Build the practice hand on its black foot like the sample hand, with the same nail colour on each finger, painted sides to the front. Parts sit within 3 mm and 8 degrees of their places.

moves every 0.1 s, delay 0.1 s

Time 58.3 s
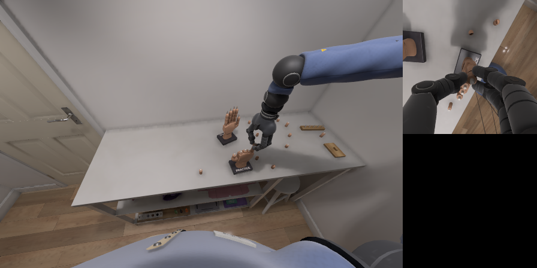C548 R566634355499600498548498412007t500485676i515513678m485515678e660512320

hold
R498500499t500503499
R498502499
Re500499499
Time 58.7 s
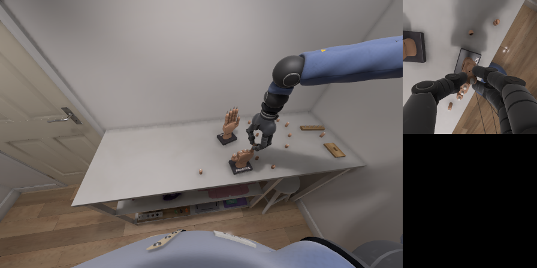C548 R565634355499600498548498412007t500485676i515513678m485515678e660512320

R499500500t500502500i500498500m500498500
Rt500501500i500499500m500499500
Rt500499500i500501500m500501500
Rt500498500i500502500m500502500
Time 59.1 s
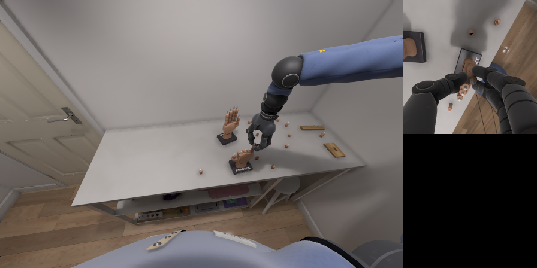C548 R565635356499600498548498412007t500484677i515513679m485515678e659511320

Rt500496500i500504500m500504500
R499499498t500495500i500505500m500505500
Ri500507500m500505500
Ri500504500m500502500
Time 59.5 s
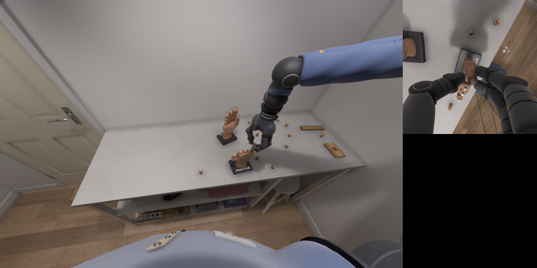C548 R565635355499600498548498412018t500479677i515519678m485520678e659511320

hold
hold
R499497499t500498500i500501500m500501500
R500490500500501499500
R502480501500503499500t500499500
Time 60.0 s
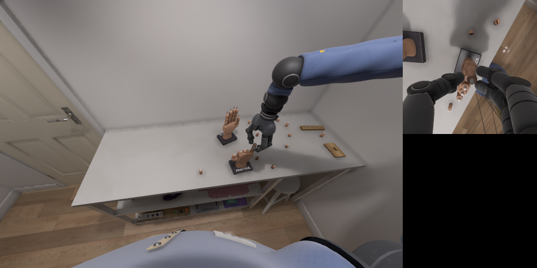C548 R566634355500600498548498412021t500478677i515521678m485521678e659510320

R506468502500505500500
R512460503500507500500
R518464505500510500500e511484475
R523475508499513499500e508478476
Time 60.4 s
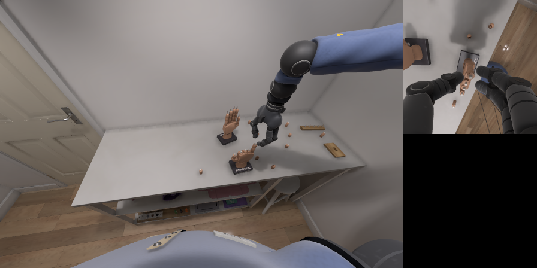C548 R570620357499600498540498408022t500477677i515521678m485522678e664504311

R529487511499517499500e511489477
R534495513500520499500
R541499515501523499500
R546499516501525499500e520515477
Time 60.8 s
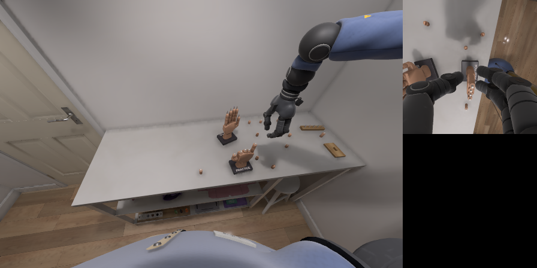C548 R585615363499600497513497401022t500477677i515521678m485522678e670504301

R552499518500528498500e518513478
R557498521500532498500e517515478
R559498522501534498500e515516480
R562498523501535498500e513514483
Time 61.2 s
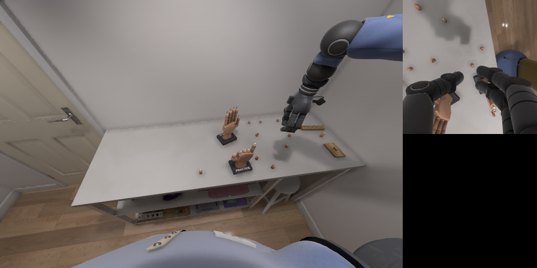C548 R605615371499600497474497403022t500477677i515521678m485522678e676508293

R562498522501535498500e510512487
R563498523501535498500e508513491
R563498523501535498500e505510495
R563498523501536498500e502507500
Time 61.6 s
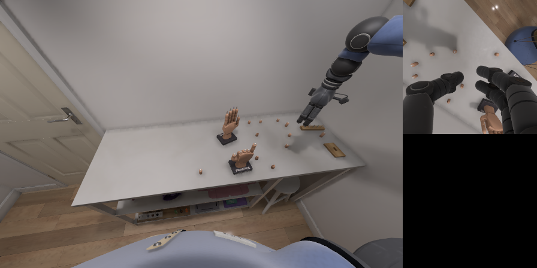C548 R634615381498600498428497431022t500477677i515521678m485522678e681514286

R564498524501536497500e500506504
R563498523501535497500e498505509
R563498523501535498500e495504515
R563500524501535498500
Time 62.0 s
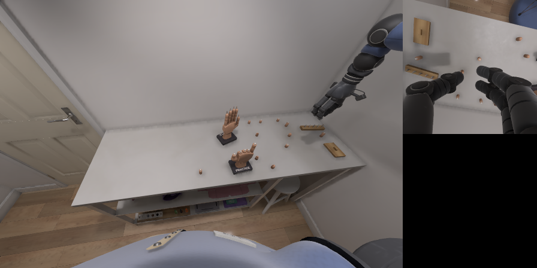C548 R666616393498600498401498485022t500477677i515521678m485522678e680516288

R561508523501535498500
R556519521501532498500
R552533519501529498500
R547545518501526498500
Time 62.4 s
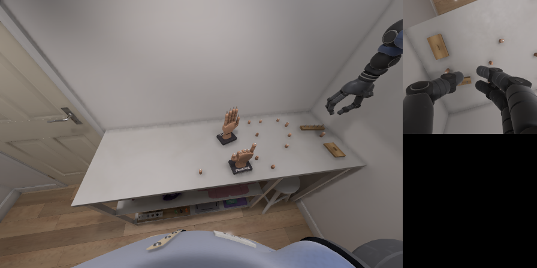C548 R692622403498600499407498536022t500477677i515521678m485522678e677522299

R540552515501522497500e487529534
R535556513501520497500e486533533
R528557511501517498500e485540533
R523557509502513499500e484542531
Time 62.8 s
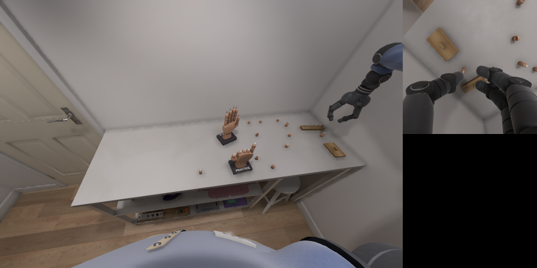C548 R710646410499600498424500565022t500477677i515521678m485522678e671535312

R517551507502510498500e484542528
R512542506501507498500e484540525
R506531503501505499500
R501520501501502499500
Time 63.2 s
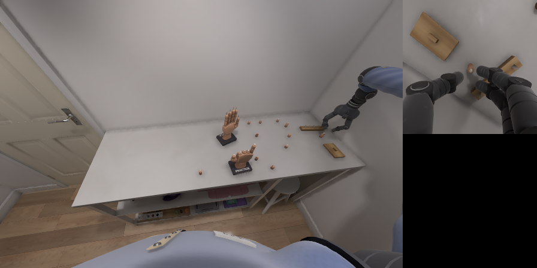C548 R718668413499600499434500575022t500477677i515521678m485522678e666549320

R499506500
R497502498
hold
hold
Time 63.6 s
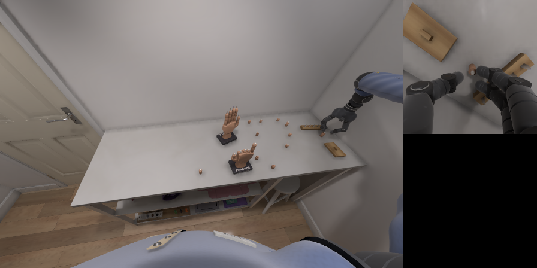C548 R719671413500600500435500576022t500477677i515521678m485522678e666550320

R497503498
R497508498
R498513498
R498516498
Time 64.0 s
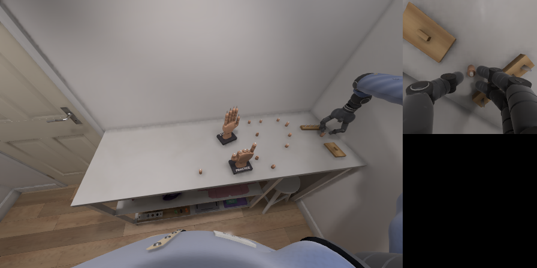C548 R718674413500600500435500576022t500477677i515521678m485522678e666552321

R497514498
R498509499t500505500i500495500m500496500
R498503498i500494500m500495500
Rt500505500i500494500m500495500
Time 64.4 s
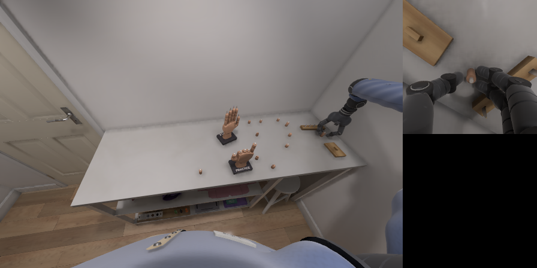C548 R718680413500600500435500576018t500479677i515519679m485520678e665556322

Rt500505500i500494500m500495500
Rt500505500i500494500m500495500
Rt500501500i500498500m500495500
Ri500499499m500494500
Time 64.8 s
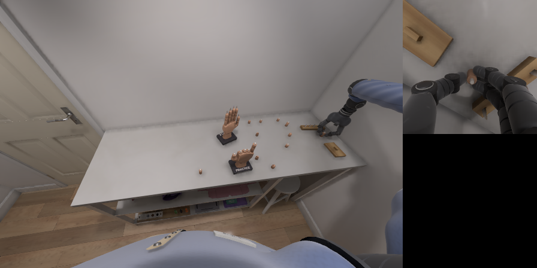C548 R718680413500600500435500576008t500484677i515514679m485514678e665555322

Rt500504498i500496498m500499499
Rt500507498i500494498m500499499
Rt500506498i500495499
hold
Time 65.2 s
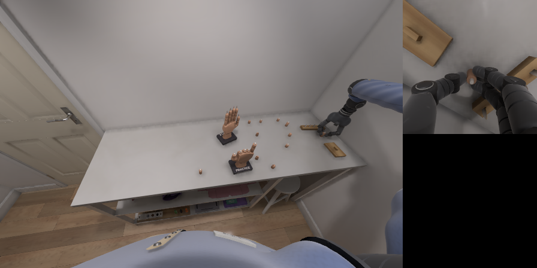C548 R718680413500600500435500576007t500484677i515514679m485513678e665555322

Rm500498499
Ri500495498
R498492498
R496484497
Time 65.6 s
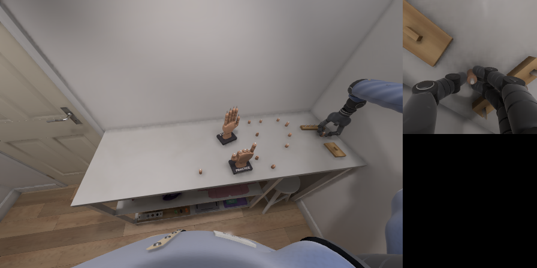C548 R718680413500600500435500576006t500484677i515514679m485513678e665555321

R492472495
R488460493
R483447491
R477437489t500505498i500494498m500497499
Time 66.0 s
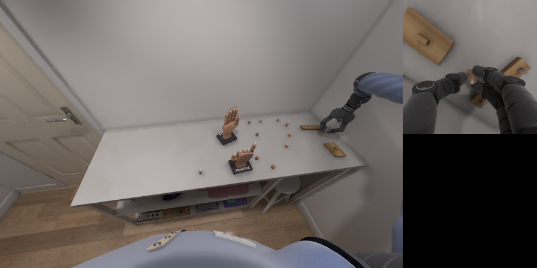C548 R714666412500600500435500576006t500484677i515514679m485513678e671544312

R471432488499501501500e509468481
R467432487e506469484
R465438487e505475484
R465446486e504481486
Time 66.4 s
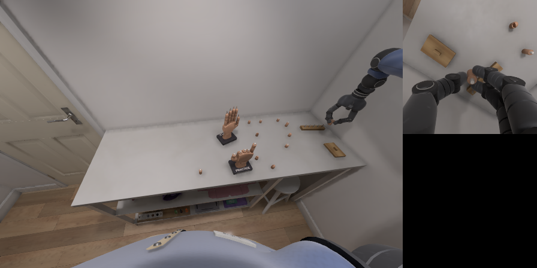C548 R702637408500600501435499576006t500485677i515514679m485513678e678530300

R465453486e501478489
R460458485e499472489
R456463484e498471489
R449470481499501501500e499476488
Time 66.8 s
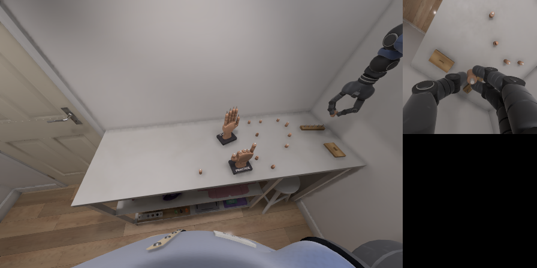C548 R686618401500600501435500576006t500485677i515514679m485513678e679518291

R440478477e500480487
R436488475e501489490
R434495475e502497494
R434499475e501500497
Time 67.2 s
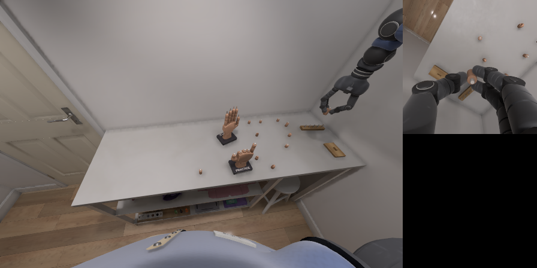C548 R664610393501600501436500577006t500485677i515514679m485513678e681513286

R433500475e500500500
R433500474499501501500e498499504
R433499474e496496507
R432499474e494496511
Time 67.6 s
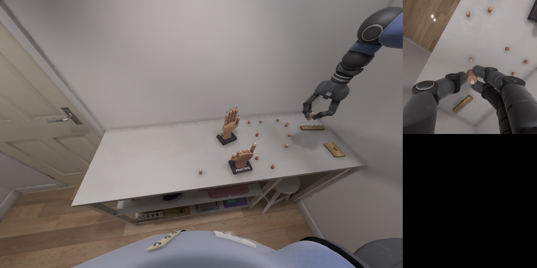C548 R632611381501600501436500577006t500485677i515514679m485513678e680511286

R433499476e492494514
R434500476e490493517
R435499475499501502500e487492520
R437499476e485489521
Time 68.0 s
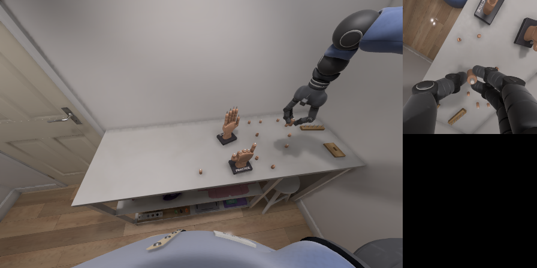C548 R607610372501600501436500577006t500485677i515514679m485513678e676507291

R441500478e483489523
R447500480e482491523
R452499482e483493522
R458499484e484494519
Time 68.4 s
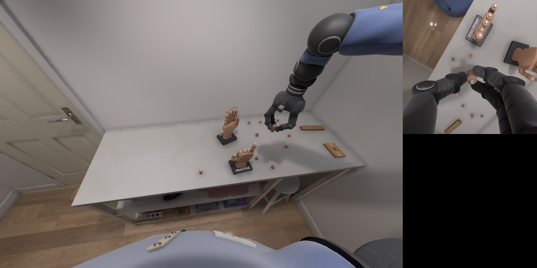C548 R580611361501600501437500578006t500485677i515514679m485513678e666499305

R464500485
R469501487499501501500
R474502490
R480511493
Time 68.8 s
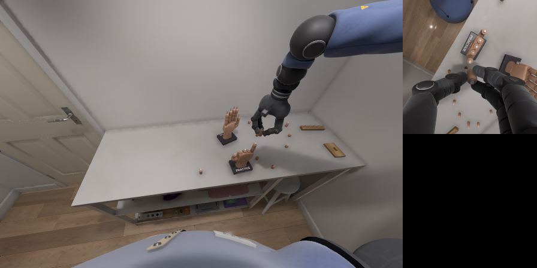C548 R565611356500600500438500578006t500485677i515514679m485513678e659496313

R485521494e494510514
R491528496e497514512
R496530498e500518511
R498525498
